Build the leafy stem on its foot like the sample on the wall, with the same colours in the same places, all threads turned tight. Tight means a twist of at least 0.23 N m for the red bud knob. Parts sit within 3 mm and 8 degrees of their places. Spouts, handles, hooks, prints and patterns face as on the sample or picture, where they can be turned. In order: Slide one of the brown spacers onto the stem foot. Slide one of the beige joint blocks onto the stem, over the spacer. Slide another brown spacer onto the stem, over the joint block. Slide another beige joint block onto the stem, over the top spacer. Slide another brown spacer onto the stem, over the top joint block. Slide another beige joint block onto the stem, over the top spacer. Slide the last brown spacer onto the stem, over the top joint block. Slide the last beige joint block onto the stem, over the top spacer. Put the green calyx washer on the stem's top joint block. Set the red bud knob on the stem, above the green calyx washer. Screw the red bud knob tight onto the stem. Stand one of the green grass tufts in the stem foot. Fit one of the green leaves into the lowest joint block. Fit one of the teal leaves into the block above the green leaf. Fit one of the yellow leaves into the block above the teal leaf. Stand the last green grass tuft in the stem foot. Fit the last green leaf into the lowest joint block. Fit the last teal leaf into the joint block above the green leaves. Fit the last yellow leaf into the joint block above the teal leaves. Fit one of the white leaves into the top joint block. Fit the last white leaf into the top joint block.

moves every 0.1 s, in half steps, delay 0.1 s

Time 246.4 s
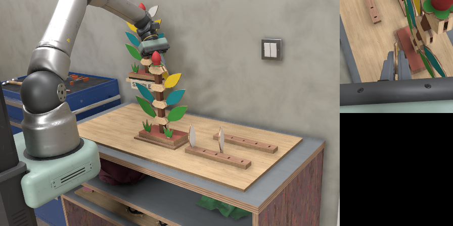C520 R486587608534580451417501444004e425507564

R415474500477478483500
R419476499479478481500
R434488491481480482500
R459500481486482486500
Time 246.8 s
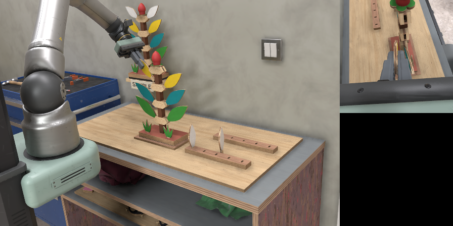C520 R468581608554565446429501430004e410504563

R493514477491490491500
R513520478
R514516488
hold
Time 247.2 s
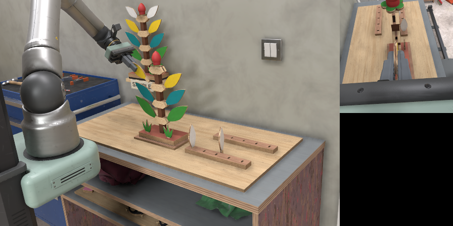C520 R463583604563557447435500424004e405503561

hold
hold
R505502495
R509504493
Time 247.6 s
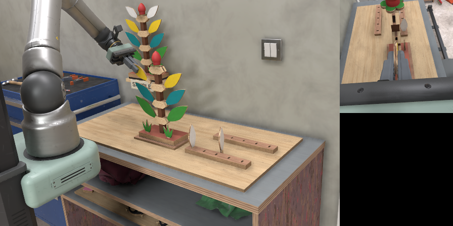C520 R465584603562557447435500424004e405503561

R511506490
R511510490
R511510490
R509508493
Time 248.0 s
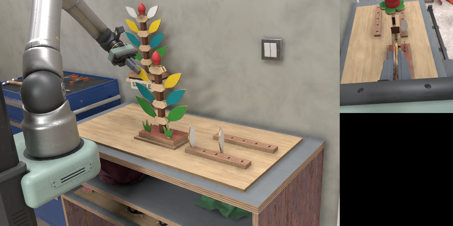C520 R467586601562557447435500424004e406502561

hold
hold
hold
R509508493
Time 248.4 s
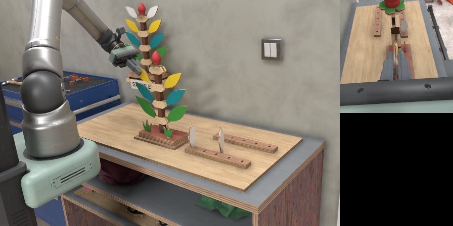C520 R467586601562557447435500424004e406502561

R512512488
R514514488
R514512488
R513510490
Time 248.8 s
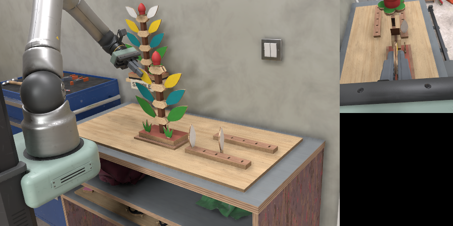C520 R469588599562557447435500424004e407502561

R509508493
R509508493
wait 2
R509508493500500500538
hold
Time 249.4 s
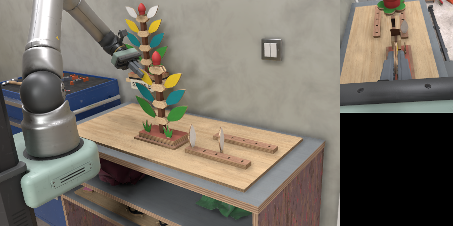C520 R469588599562557447435500424004e407502561

hold
hold
R491492507
R478482519
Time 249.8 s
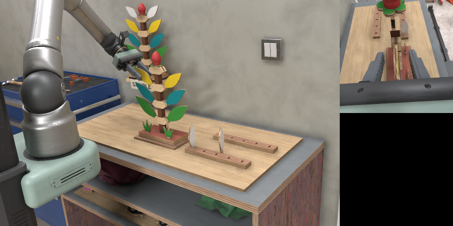C520 R471589598562557447435500424042e407503561

R464466531
R451450541500502500500
R454430535502510502500
R474412516502520502500
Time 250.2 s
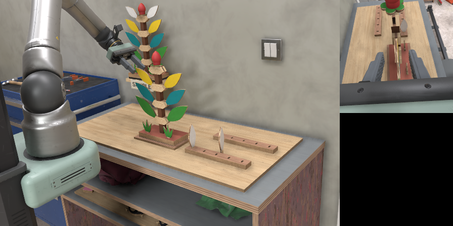C520 R463582604562557446434500424042e405502561

R497404496502528502500e509492493
R510404483503534504500
R520408473507534505500
R533420463511534507500
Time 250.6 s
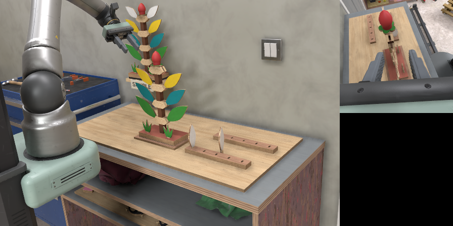C520 R461561605549560437421500439042e407500559

R542434456513532508500
R552450450517530510500
R561464443521526509500
R568478436523522509500
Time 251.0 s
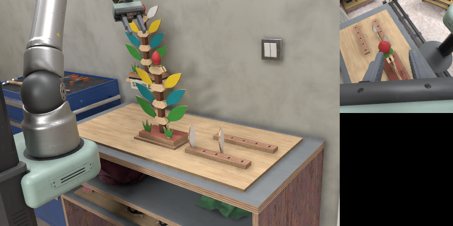C520 R470546595529570434408500460042e415495552

R572490436525520509500
R574498437525518509500
R574502437527516506500
R574504437527516504500
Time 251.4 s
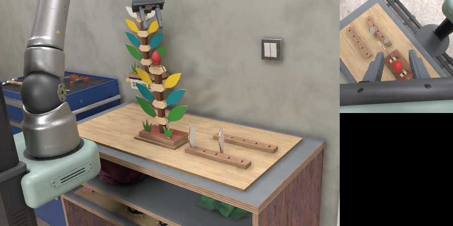C520 R485543581514582445403500475042e424488541

R574504437527516504500
R574504437527516504500e524490466
R574502437527516502500
R574504439527516502500
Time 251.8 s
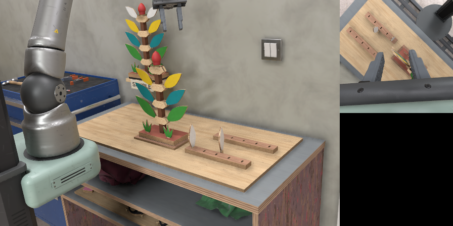C520 R502544567505593462401500488042e430484532

R576512439529518502500
R574524439526520500500
R569540444524520499500
R564558451522522497500
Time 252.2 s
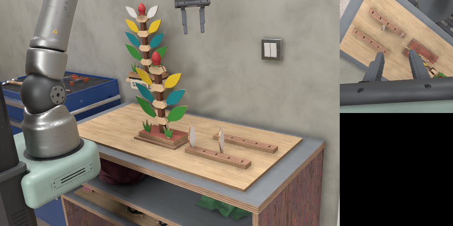C520 R518547553499598482400500502042e437484526

R553572458520522497500
R540586468514522498500
R527594478510520497500
R516600488506518497500
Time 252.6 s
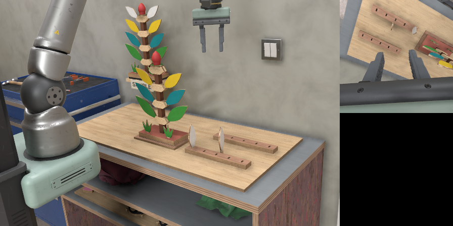C520 R530563544499600497402499518042e445486524

R507600493502518500500e524522527
R504604499500518500500
R502604500500516498500
R502602498502516498500
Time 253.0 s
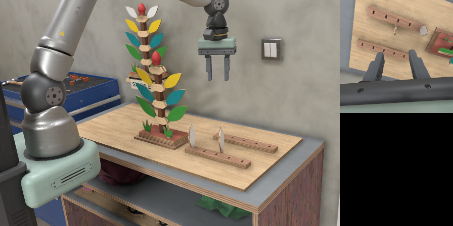C520 R533586542499600499405500532042e451491529

R502600498502516500500
R502598498500516500500
R502584498500514500500
R500562500502510500500e521528519
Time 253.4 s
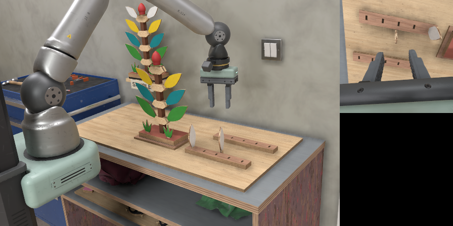C520 R533605542500600500409500542042e459498535

R502534500502506498500e510516513
R500512500
hold
hold
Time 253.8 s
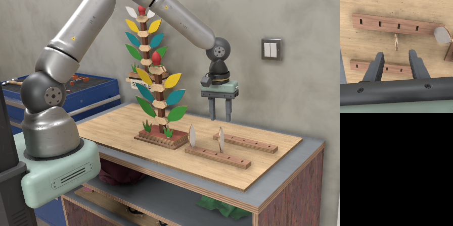C520 R533617542500600500412500548042e462502537

hold
R500520500498500502483
R500544500498502502500
R502562500
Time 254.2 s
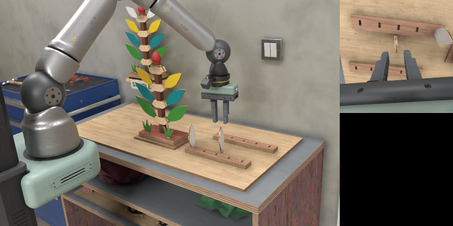C520 R533620542499600500412500548025e463503538

R500568500
R500558500
R500540500
R500520500
